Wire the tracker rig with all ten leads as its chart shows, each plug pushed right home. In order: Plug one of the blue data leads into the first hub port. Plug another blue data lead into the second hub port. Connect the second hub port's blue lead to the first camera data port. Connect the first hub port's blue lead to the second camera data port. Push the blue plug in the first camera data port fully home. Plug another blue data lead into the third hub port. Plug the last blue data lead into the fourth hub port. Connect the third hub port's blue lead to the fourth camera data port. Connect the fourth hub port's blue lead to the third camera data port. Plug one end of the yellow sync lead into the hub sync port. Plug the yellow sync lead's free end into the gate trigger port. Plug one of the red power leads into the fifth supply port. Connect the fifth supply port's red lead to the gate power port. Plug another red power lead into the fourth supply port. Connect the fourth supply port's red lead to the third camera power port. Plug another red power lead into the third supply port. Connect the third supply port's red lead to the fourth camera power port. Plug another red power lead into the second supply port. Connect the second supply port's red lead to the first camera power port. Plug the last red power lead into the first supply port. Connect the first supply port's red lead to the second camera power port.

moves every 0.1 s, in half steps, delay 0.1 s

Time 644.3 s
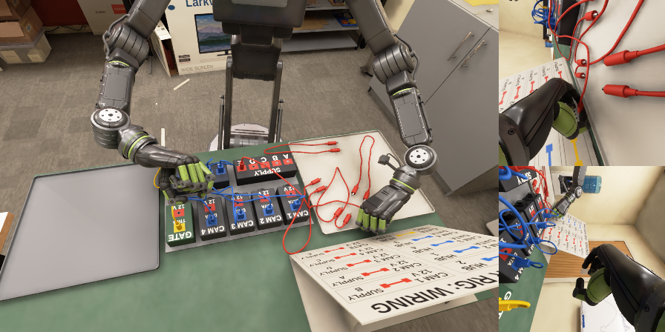C555 R478605301536551422592467521011t517529606i517566608m506544574r490540566l479539560e422585405 L592651304514580442597500522006t517470606i518442608m506456574r490460566l479461559e608589407

Li501505499
Lt501494498i501505497m500500499r500500499
Lt501488496i501508494m500500497r500500497l500500498
Lt501485493i502511492
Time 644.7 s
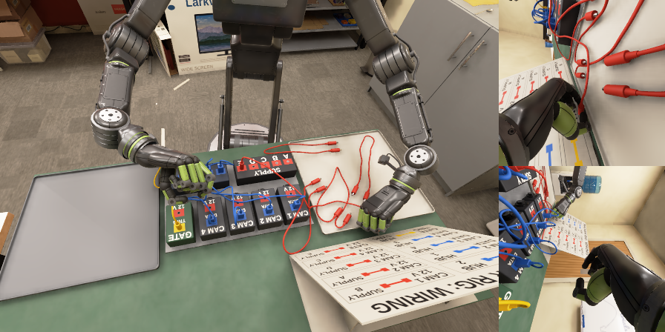C555 R478605301536551422592467521011t517529606i517566608m506544574r490540566l479539560e422585405 L592651304514580442597500522003t517470606i519447608m506456573r490460566l479461559e608589407

Lm500500497r500500497l501500497
L498496504t501491496i502511494m500500497r500500497
L497494507t501496498i501508496m500500497r500500497l501499497
L497492511m500500497r500500497
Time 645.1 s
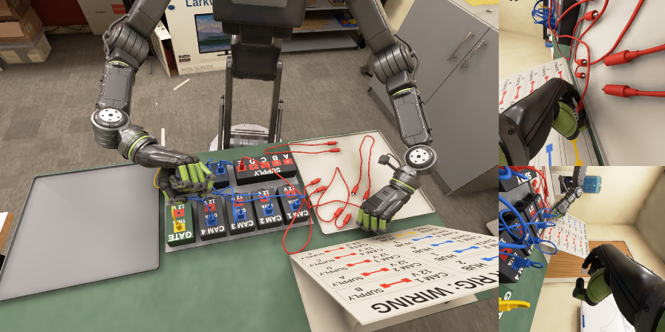C555 R478605301536551422592467521011t517529606i517566608m506544574r490540566l479539560e422585405 L592651304514580442597500523000t517466606i520446608m506456570r490460562l479461556e608589407

L497488518t501495497i500510494m500500497r500500497l500500498
L496480524t501497498i502509495m500500497l500500498
L495474526m500500497r500499497l500500498
L494468528m500500497l500499498e535486523
